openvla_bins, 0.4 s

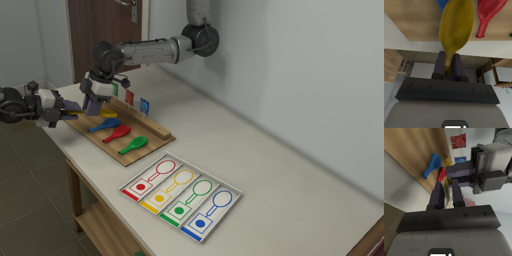R -348 -51 1024, 73 4 68, 38 -86 -35, 19. L -307 -56 1055, -38 86 35, 56 52 -65, 17. Base. Camera 1470, 11 -82 -56

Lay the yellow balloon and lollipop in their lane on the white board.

101 126 103 122 121 132 81 134 131 125 132 127 122 1 128 128 128
